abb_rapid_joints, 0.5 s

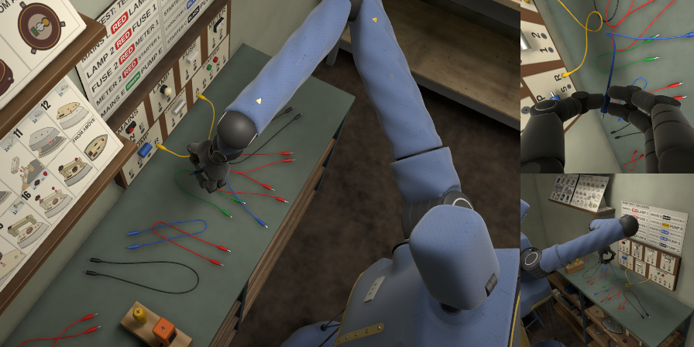R joints 122 44 -117 129 -76 -6 23, 685 -246 228, 35 -10 -93, -79 50 -35, 2, tips 0 -14 158, 15 10 160, -15 11 161. Torso joints 680. Base. Camera 353 367 1489, 12 -47 -87, -92 -38 7
MoveAbsJ [122.4,43.8,-117.3,129.4,-75.7,-6.2,23.0], vmax, fine, tool0;
g_MoveTo 2.3;
Set_thumb [0.0,-14.4,158.1];
Set_index [15.2,10.0,159.9];
Set_middle [-15.2,10.7,161.3];
Set_torso [680.4];
Set_base [0.0,0.0,0.0];

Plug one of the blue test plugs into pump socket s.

MoveAbsJ [119.7,28.9,-128.1,114.3,-76.7,-1.1,58.1], vmax, fine, tool0;
g_MoveTo 0.0;
Set_thumb [0.0,-5.0,152.6];
Set_index [15.2,2.3,155.5];
Set_middle [-15.2,0.5,155.6];
